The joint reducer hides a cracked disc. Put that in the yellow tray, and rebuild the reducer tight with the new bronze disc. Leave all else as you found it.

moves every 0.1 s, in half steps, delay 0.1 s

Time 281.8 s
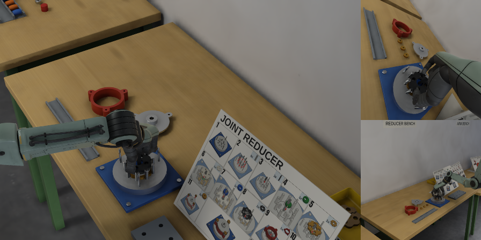C540 R467768525500600499534501594038t520517638i520594639m508554576r487551567e378704476

hold
hold
hold
R500502500
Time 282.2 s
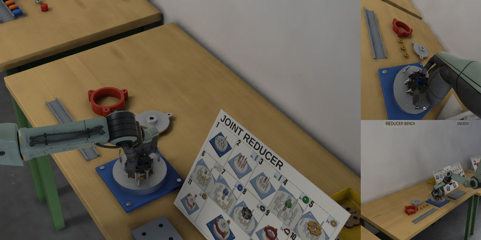C540 R467769525500600499532501595038t520517638i520594639m508554576r487551567e379703476

R500506500
R500506500
R500506500
hold
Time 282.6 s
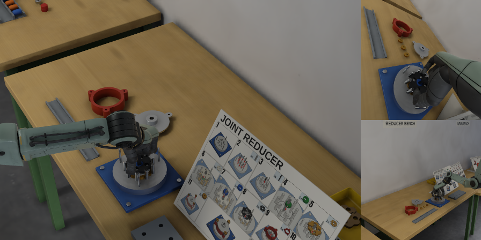C540 R467769524500600499532501595038t520517638i520594639m508554576r487551567e379703476

hold
hold
Rt501511498i502490498
Rt501500500i500499500
Rt500499501i500501501
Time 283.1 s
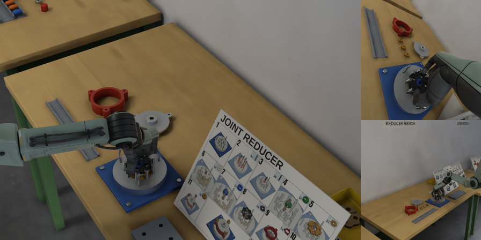C540 R467770524500600499532501595038t520517638i520594639m508554576r487551567e379703476

Rt499499502i499501502
Rt499499502i500502503
Rt499499503i500502503
hold
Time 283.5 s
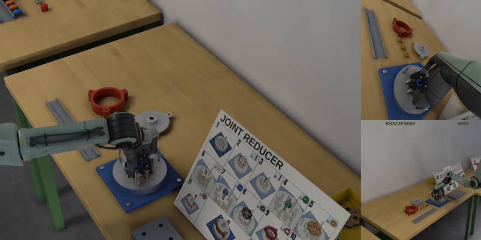C540 R467770525500600499532500595039t520516640i520595641m508554576r487551567e379703476

Rt499499502
R500496500i500500501
R500490500i499500501
R500476500
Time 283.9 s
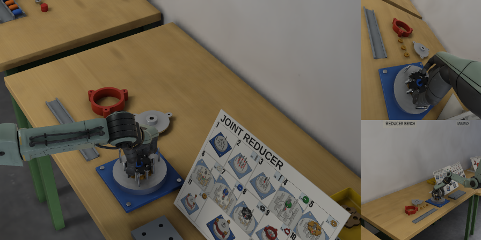C540 R467770525500600499532501595041t520515643i520597643m508554576r487551567e378704476

R500458498t499500500
R500448498t499500499i500500499m500500501r500500501
R500446500t500500499m500499506r500498506
R502454500m500500507r500497508
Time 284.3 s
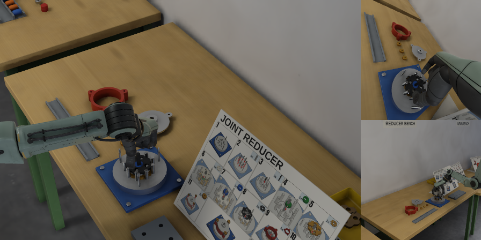C540 R467761524500600500533500595041t519515643i519597644m508554576r486551567e378704476

R502470500i500501500m500500507r500497508
R502484500m500500507r500499506
R500494500m500499506r500500504
Rr500501503
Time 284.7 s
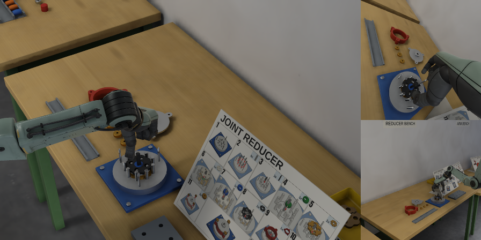C540 R467754524500600499532501595041t519515642i519597643m508553585r487548577e378704476

hold
R500500500m500500501r500500501
Rt500498501i500503500m500500502
Rt501485503i501518499m499506514r500500507
Rt501463499i504538493m497533539r498512533
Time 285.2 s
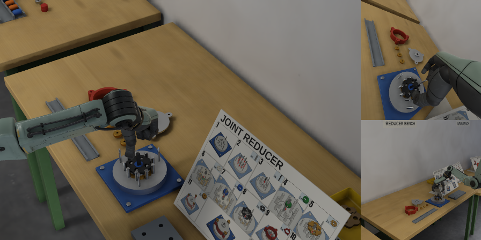C540 R467754524500600499532501595041t519515642i519598643m508552589r487548580e379703476

Rt500452489i507543488m497570540r496557553
Rt499460482i507537484m498589520r497597535
Rm500563500r500592504
Rr501552486
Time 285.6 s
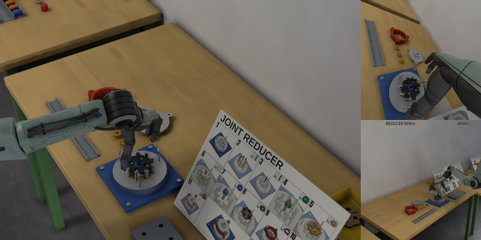C540 R467754524500600499532501595115t520470638i525641634m505604635r483583631e379703476

Rt500498497m501513495
Rm500508496
R499500506500502500500t500504502i500497504m500499503r500496505
R494500515500506500500t500507507i500493507m500492508r500492508
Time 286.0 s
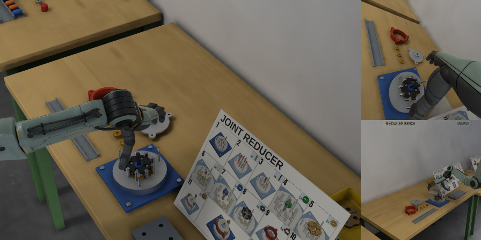C540 R467754524500600499532501595115t520457626i527655626m505655628r484656622e379703476

R488500532500514500500t500510509i500490509m500489510r500489510
R481498551500524500500t500511509i500490509m500489509r500489509
R475498568500532500500t500511507i500490508m500489508r500489508
R468500581500538500500t500508505i500489508m500489508r500489508
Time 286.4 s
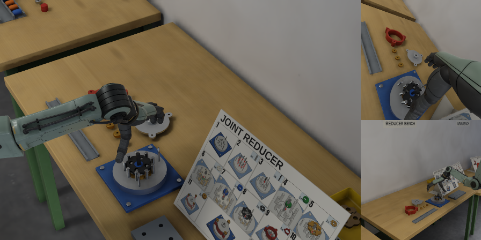C540 R466754530500600499540501592115t519465634i527647634m505645637r484646632e375704477

R466498586500540498500t500505503i500489507r500489507
R468498587500540498500t500503502i500495503m500495503r500495503
R469498583500538498500t500502501i500495503m500496502r500496502
R469498583502538499500t500504502
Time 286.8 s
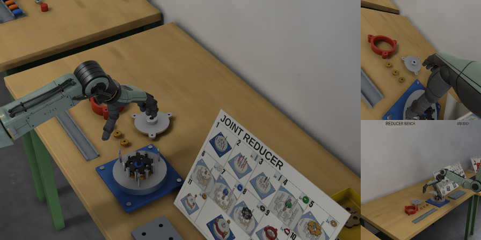C540 R458753550499600499568502573115t519476641i527633645m505633646r484632642e368705481

R469498583502538499500t500504503i500501500m500499500
R469498583500538500500t500505501i500496501m500497501
R469498583500540500500t500499500i500498501m500500501
R469498585502540500500t500502501
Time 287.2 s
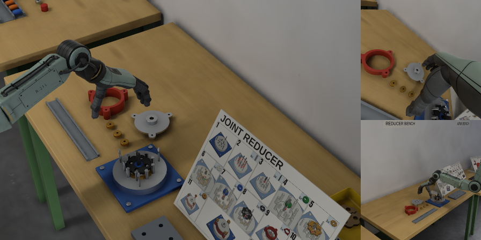C540 R451753568499600499587501550115t519481644i527631646m505629647r484630643e368704488

R467500591502540500500t500508503i500497501m500498500
R466500595500544500500t500501500i500501500m500500499r500501500
R464502594500544500500t500501500i500501500m500499500r500500501
R470514579500536500500t500497500m500502500r500500501
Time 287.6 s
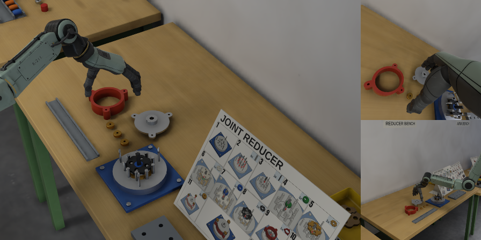C540 R445753586499600500597501524115t519486646i527627647m505628648r484630643e372699505

R476530562500528500500m500501500r500499500
R483544545500522500500
R489558528502514499500
R495560513502506499500
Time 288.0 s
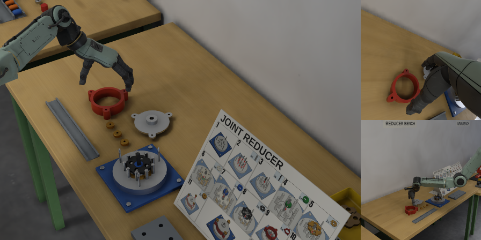C540 R438760603499600499600501495115t519483646i527629647m505630648r484630644e374690523

R497544503
R500524500
hold
R500502498
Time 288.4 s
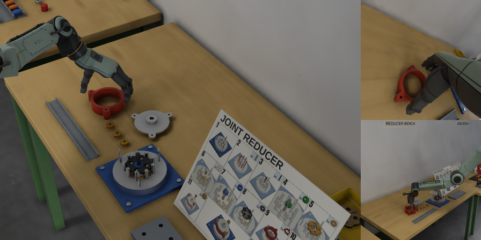C540 R438770605500600500600500493115t519483646i527629647m505630648r484630643e375686527

hold
hold
hold
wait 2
R502510500
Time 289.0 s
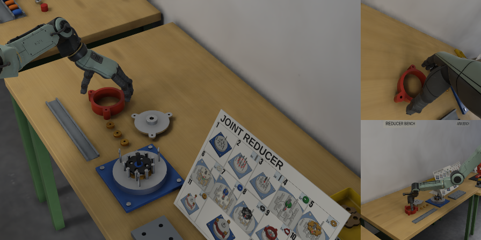C540 R438770605500600500600500493115t519483646i527629647m505630648r484630643e375687527

R501522502
R500530502
R500534500
R500528500
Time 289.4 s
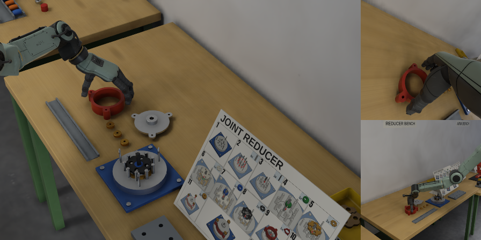C540 R438774605500600500600500493115t519483646i527629647m505630648r484630643e376684530

R500522500
hold
R500504500
R500500500
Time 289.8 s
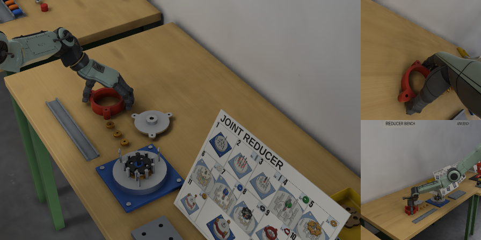C540 R438779605500600500600500493115t519483646i527629647m505630648r484630643e378681533

Rt500503501i500498501m500498501r500499501
Rt500507503i500495503m500494502r500495502
Rt500509503i500492503m500491502r500492502
Rt500511502i500489502m500490501r500490501
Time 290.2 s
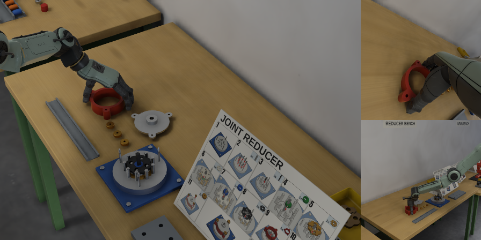C540 R438779605500600500600500493115t520486647i527628648m505627649r484628644e378681533

Rt500499500i501500500m500490500r500490500
Rt500498499i500501500m500497500r500496500
Rt500518504i499492502m500498500r500499500
Rt501540505i499480504m500494500
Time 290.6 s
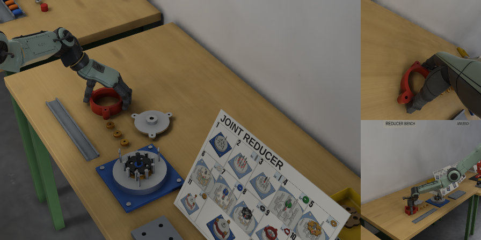C540 R438779606500600500600500493115t519485647i528623650m505616650r484616645e378681533

Rt502555503i499471504m500488500
Rm500486500
Rt502549501i499467503m500481500r500498500
Rr500497500
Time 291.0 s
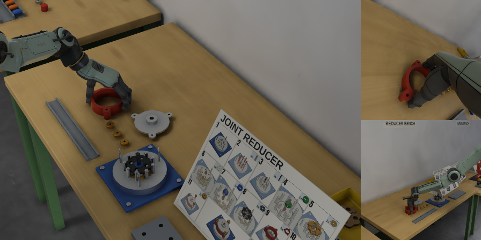C540 R438779606500600500600500493106t519495649i527622650m505618650r484617645e378681533

R500502498500500502500m501480499
hold
R500500498
R500496500
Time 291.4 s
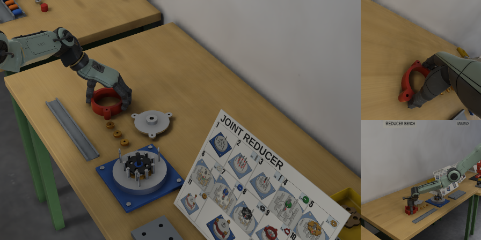C540 R438779605500600500600500493104t519494649i528619650m505617650r484614645e378681534

R500490500
R500480500
R500476500
R500482500
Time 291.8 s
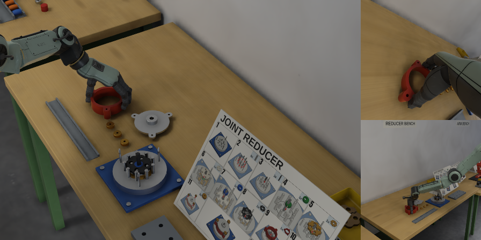C540 R438778605500600500600500493104t519494649i528619650m505617650r484614645e377683531

hold
hold
hold
R500484500
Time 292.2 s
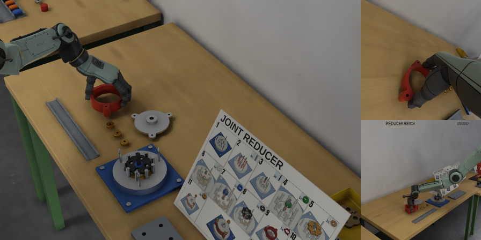C540 R438775605499600500600501493104t519494649i528619650m505617650r484614645e377684530

R500468500
R501448496
R502432492
R507428479
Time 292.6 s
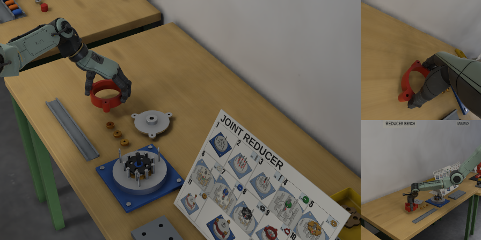C540 R438769605499600500600501493104t520494649i528619650m505617650r484614645e375687527

R513430462
R520440443
R533458415
R542476389
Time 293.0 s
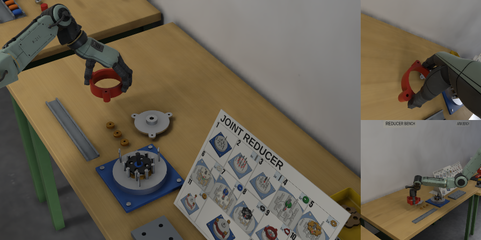C540 R441754597500600500600500493104t520494649i528619650m505617650r484614645e373693517

R548490374
R549496370
R548500372
R546500373
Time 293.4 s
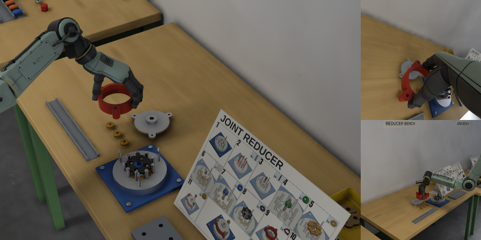C540 R451751571499600500600501493104t520494649i528619650m505617650r484614645e371701498

R546498371
R546498373
R543498385
R537500402
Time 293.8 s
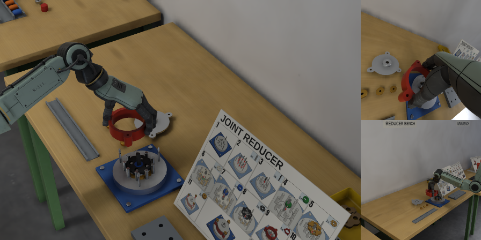C540 R461751542499600501600501493104t520494649i528619650m505617650r484614645e367705484

R528504427498502500500
R518510451
R508518475
R502520492
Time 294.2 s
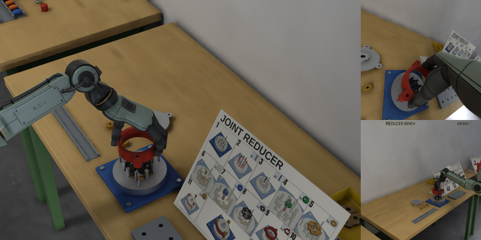C540 R468753525499600500600501493104t520494649i528619650m505617650r484614645e365706478

R500510500
hold
hold
hold
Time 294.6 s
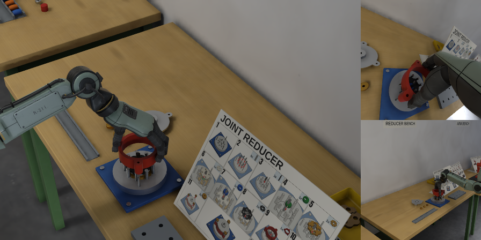C540 R468756524499600500600501492104t520494649i528619650m505617650r484614645e364706478

hold
Rt502547501i498471502m501481500
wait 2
R498502500
R498506501
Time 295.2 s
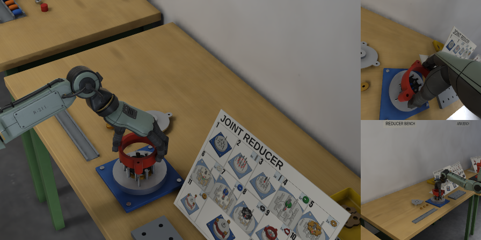C540 R468756524499600500600501492104t520495649i527618650m505617650r484614645e364706478

R498506501
R500504500
R500506500
R500508500
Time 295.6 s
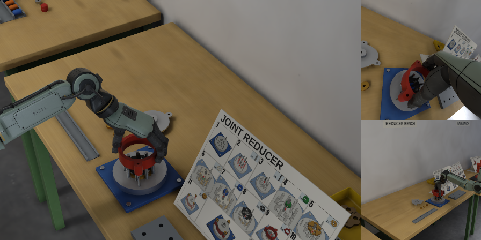C540 R468757524499600500600501492104t520495649i527618650m505617650r484614645e364706478

R500510500
R500510500
R500508500500496498500
R500504498
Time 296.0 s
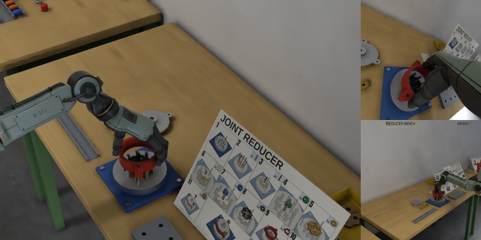C540 R468760524499600500600501492104t519495649i527618650m505617650r484614645e364706478

R502502500500504500500
R501502502500510500500
R501500504500500500500
R500500502500492500500
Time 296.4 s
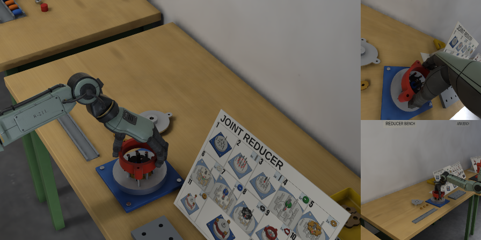C540 R468761524499600500600501490104t518495649i528618650m505617650r484614645e364706478

R498500500500500498500
R498500500500508498500
R500500500500504500500
R500502500500498500500
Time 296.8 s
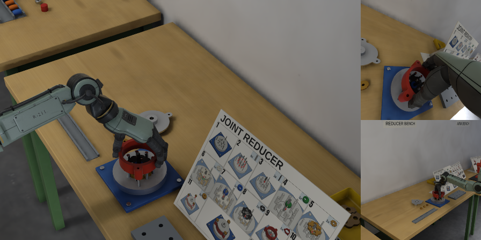C540 R468761524500600500600500490103t518495649i528618650m505617650r484614645e364706478

R500504500500496500500
R500506500
hold
hold
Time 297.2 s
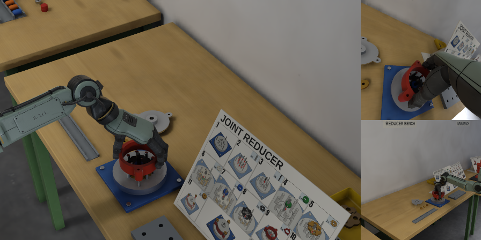C540 R468763524500600500600500492103t519495649i527618650m505617650r484614645e364706478

hold
R500504500500500498500
R500512500499500496500
R500516500
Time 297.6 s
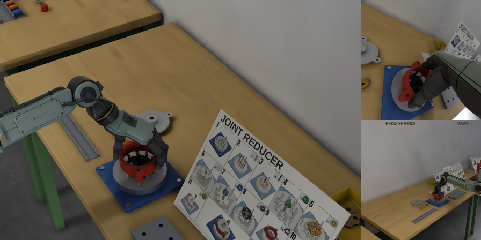C540 R468763524500600500600500492103t519495649i527618650m505617651r484614645e364706477

R500518500
R500520500
R500516500
R500512500
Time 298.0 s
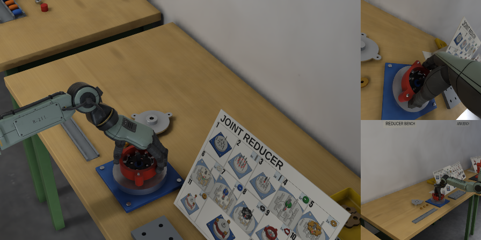C540 R468768524501600499600499492103t519495649i527618650m505617651r484614645e363706477

R500508500t503545501i498471502m501480499
R500504500
R500502500
hold
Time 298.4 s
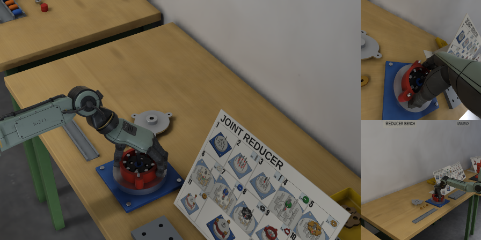C540 R468770524501600499600499492103t519495649i527618650m505617651r484614645e363706477

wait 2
R500502500501500502500t501523503i499485502m501490500
R500502500501500504500t499500500i500499500m500499500
Rt500500499i500500501m500501500r500501500
R500500500t500500499i500500501
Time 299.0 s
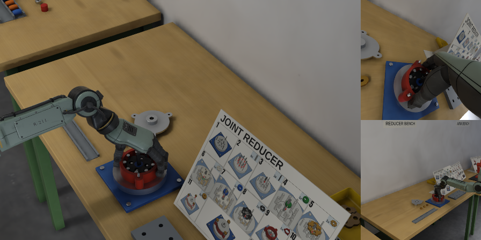C540 R468770524501600500600499493106t519493649i527619650m505617650r484614645e364706478

R498492500i500499501m500501501r500502500
R498482500t500500499i500498500m500501500r500502500
R500464500t500495497i500502499m500505500r500506500
R500450500t500490496i500509497m500509498r500509500
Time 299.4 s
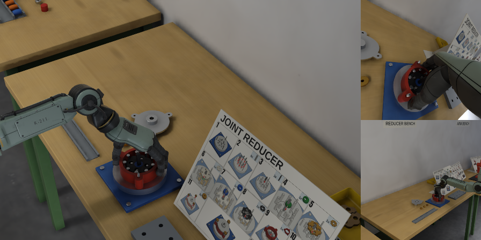C540 R468769524500600500600500492108t519493648i528621650m504619651r484616645e364706478

R500444500t500490497m501509497r500510499
R500448500r500509498
R502462500t500498500i500501499
R502476500
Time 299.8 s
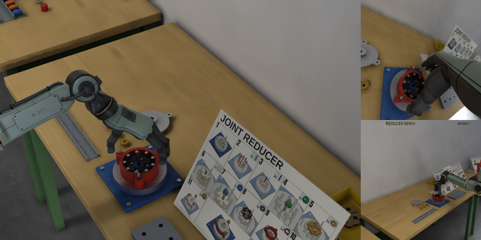C540 R468757524500600500600500492115t519482644i528629647m505629648r484628644e364706478

R500488500t500501501
hold
R500500500
hold
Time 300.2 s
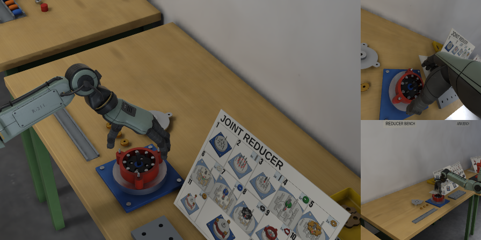C540 R468754524500600500600500492115t519483645i528629647m505629648r484630644e364706478

hold
Rt500501501i498499501m500492501r500498500
Rt500502501i496498501m500462495r500476501
Rt500503502i494496502m501435471r500439486
Rt500503502i494496501m502440453r502425451
Rm502467452r503452442
